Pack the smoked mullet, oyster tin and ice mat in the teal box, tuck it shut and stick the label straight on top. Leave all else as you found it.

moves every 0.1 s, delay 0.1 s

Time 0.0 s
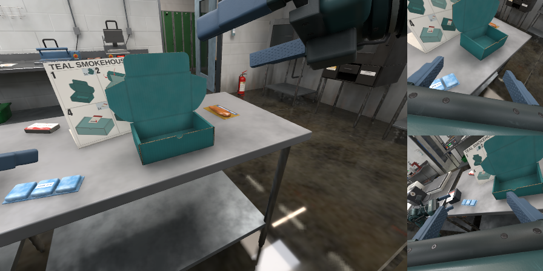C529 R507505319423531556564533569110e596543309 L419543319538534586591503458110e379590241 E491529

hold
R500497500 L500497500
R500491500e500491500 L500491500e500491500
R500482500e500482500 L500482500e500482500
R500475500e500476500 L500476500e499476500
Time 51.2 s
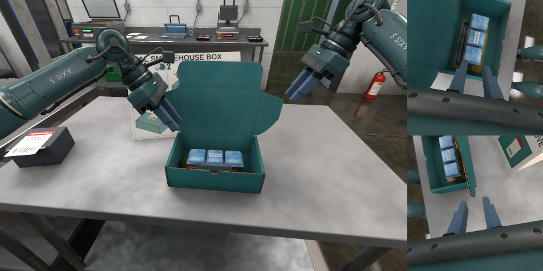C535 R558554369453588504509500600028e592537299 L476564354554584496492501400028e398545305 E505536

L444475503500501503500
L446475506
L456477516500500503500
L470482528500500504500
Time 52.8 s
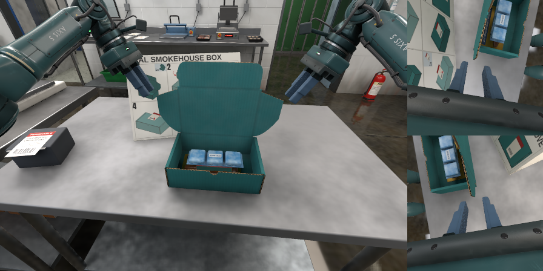C535 R558555369453588504509500600028e592538299 L461555376547588496491501400028e413534312 E505536

R489522499 L511523499
R489522499500500500472 L512524498500500500472
R490519499 L511521498
R493513500 L507514499
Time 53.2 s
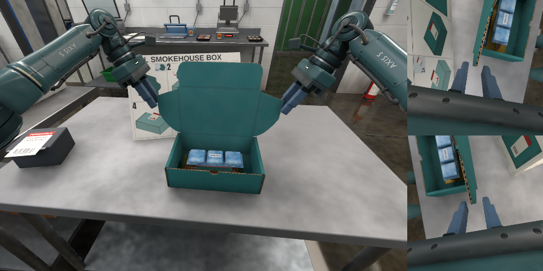C535 R553564369454588504509500600020e594544299 L466565375547588496491500400016e412539312 E505536

R496507500 L504507500
hold
hold
R500500500500501500500 L501501499499499500500
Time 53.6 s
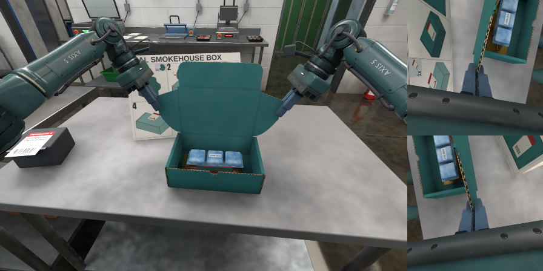C535 R552566369454588504509500600003e594545299 L467566375547588496491501400002e412540312 E505536

R499500497500508500500 L501501496499492500500
R498500493500515500500 L501501493500485500500
R497500489500521500500 L502501490500479500500
R496500488499524500500 L503502488499476500500
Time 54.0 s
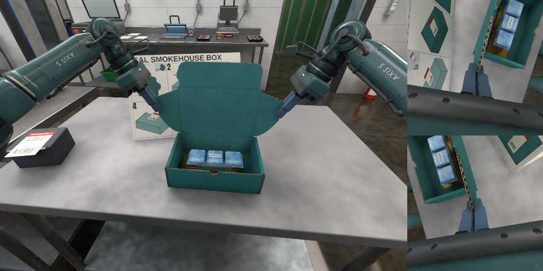C535 R552566366455588514528499596003e600548295 L467566373547588505510501401002e405542309 E505536

R494500488499526500500 L504502488499474500500
R493500488499526500500 L505502488499473500500
R492500489499526500500 L506502488499473501500
R491500490499526500500 L507502489500474501500
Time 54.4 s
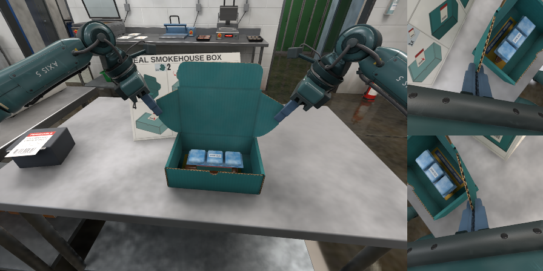C535 R549566361463588529561499579003e607550289 L468566368542588522546500411002e397542304 E505536

R490500491499526500500 L508502490500474501500e495492496
R489500492499526500500 L509502492499473501500
R489500494499526500500 L510502493499474501500
R488501494499526500500 L511503493500473501500
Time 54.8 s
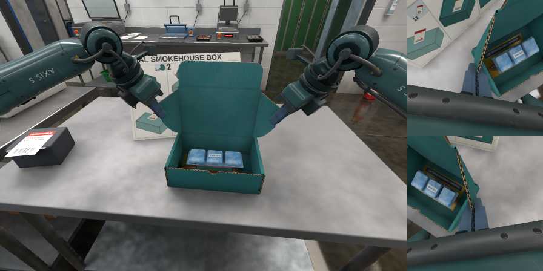C535 R545566358477588541586500550003e608548289 L472565363531588535576500434002e396539303 E505536

R488501495500526500500 L511503494500473501500
R487501496500526500500 L511503495500473500500
R487502496501525501500 L511504496502474500500
R487504495504525501500 L511505495505474500500
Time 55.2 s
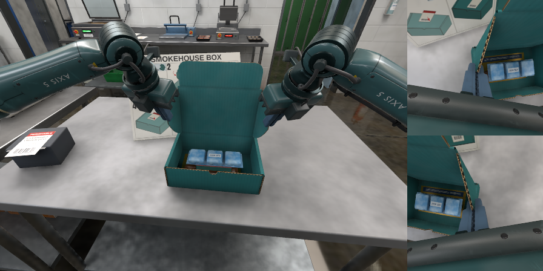C535 R540566356493588548599499515003e603547293 L477566360516587546594500467002e401536306 E505536

R488507493509522501500 L509509493509477499500
R490510491514518501500 L507512491514481498500
R493513489518512501500 L503515489518488498500
R497516489520506500500 L500518490521494499500
